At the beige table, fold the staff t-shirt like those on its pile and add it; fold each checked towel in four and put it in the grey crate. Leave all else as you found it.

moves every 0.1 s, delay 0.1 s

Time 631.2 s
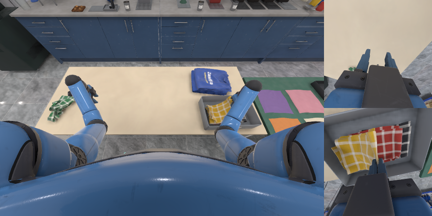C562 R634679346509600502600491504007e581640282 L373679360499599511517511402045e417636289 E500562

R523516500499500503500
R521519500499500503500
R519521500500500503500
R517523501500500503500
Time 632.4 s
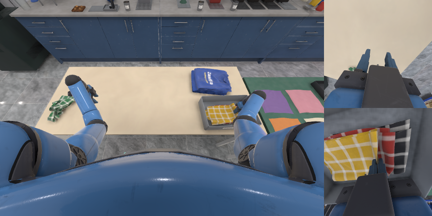C562 R652704346496600500600504504007e600625291 L373679360499599511517511402045e417636289 E500562

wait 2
R500500500
hold
R500500500500500500534
R500499500
R501498500500500499500
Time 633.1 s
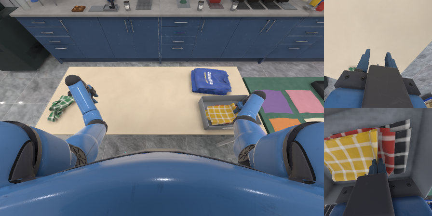C562 R652704346497600500600503504007e600626291 L373679360499599511517511402045e417636289 E500562

R503498500500500498500
R505499500500500497500
R507498500500500495500
R510497500500500494500
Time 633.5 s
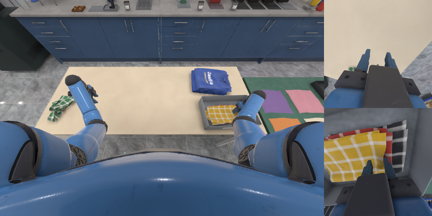C562 R654703346500600500600500504040e599626291 L373679360499599511517511402045e417636289 E500562

R514495500500500492500
R517493500500500491500
R518493499500500492500
R518491500500500493500
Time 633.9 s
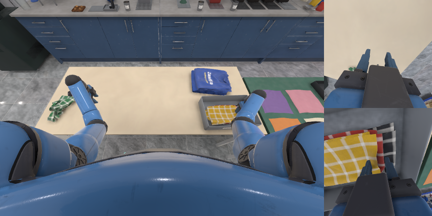C562 R660701346512599500599488504041e598627290 L373679360499599511517511402045e417636289 E500562

R516487500500500494500
R514483500500500495500
R507476499
R501467500
